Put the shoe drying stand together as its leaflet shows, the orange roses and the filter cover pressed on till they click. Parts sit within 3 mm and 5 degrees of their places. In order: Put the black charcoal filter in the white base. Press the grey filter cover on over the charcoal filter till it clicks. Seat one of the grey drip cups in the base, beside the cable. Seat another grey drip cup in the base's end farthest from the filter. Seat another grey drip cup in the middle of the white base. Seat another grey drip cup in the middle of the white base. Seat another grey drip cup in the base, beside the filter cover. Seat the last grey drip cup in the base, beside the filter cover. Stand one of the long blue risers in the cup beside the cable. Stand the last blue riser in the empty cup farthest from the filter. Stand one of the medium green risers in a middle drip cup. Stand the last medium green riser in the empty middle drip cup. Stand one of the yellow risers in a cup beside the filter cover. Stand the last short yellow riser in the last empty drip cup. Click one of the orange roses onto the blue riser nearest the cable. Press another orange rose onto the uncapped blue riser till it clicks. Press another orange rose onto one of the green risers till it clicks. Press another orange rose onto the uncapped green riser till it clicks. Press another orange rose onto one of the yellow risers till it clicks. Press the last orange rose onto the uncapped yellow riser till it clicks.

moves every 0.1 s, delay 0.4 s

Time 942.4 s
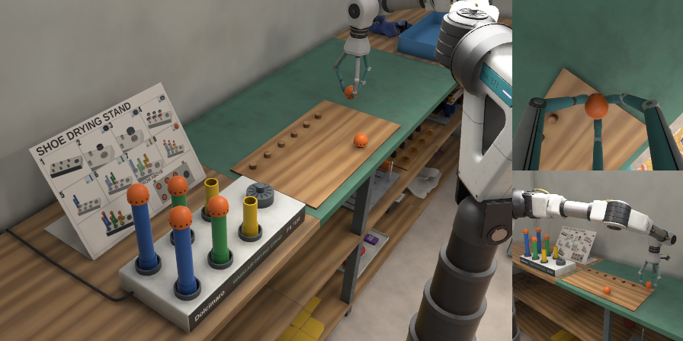C535 R578708656500600501586500448035t500476698i518511699m478514699e640606596

R460486439e486494505
R460486439e483499506
R460486439e479500507
R461485439499500500500e478501507
R461485439
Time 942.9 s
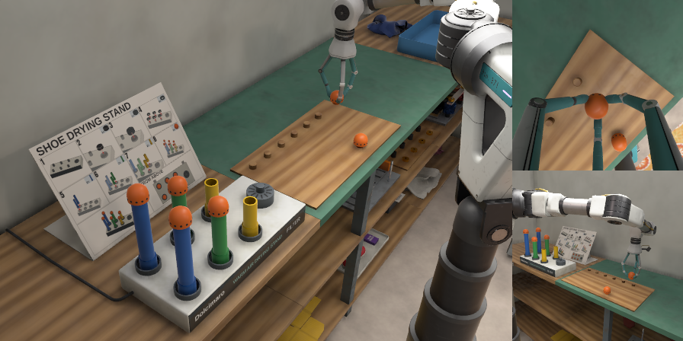C535 R562702633500600500586500448035t500476698i518511699m478514699e639601596

R461485439
R461485439
R461486439
R461486439499500500500e459506508
R461485440
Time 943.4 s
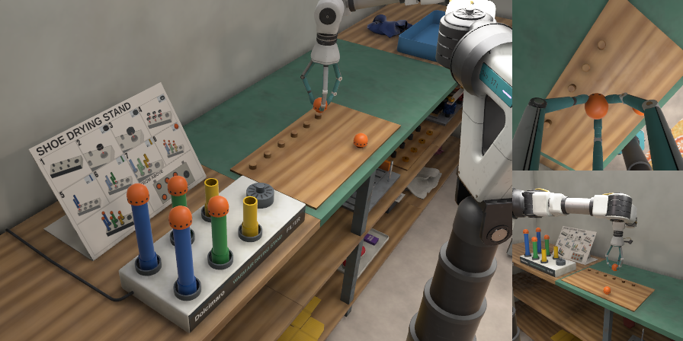C535 R545696608500600500586500448035t500476698i518511699m478514699e631601599

R461485440
R461485440
R462486439499500500500t500516496m525483490
R462486439
R462485439
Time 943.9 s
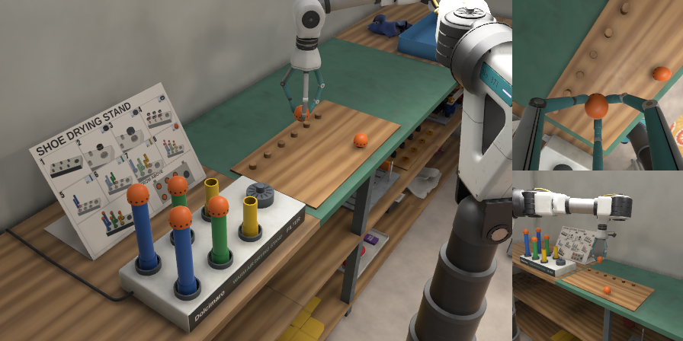C535 R528690585500600499586499448035t500476698i518511699m478514699e614602603

R462485439
R462485439499499500500
R462485440
R462485440
R462485440
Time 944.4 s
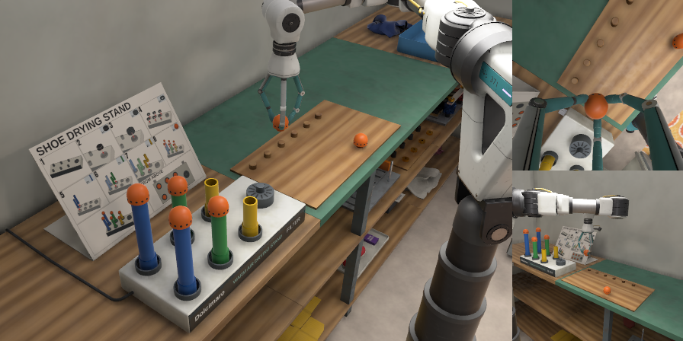C535 R511684560501600499586499448035t500475699i518511699m477513699e589603602

R462485439
R462485439e441496469
R462485439
R462485440
R463486440
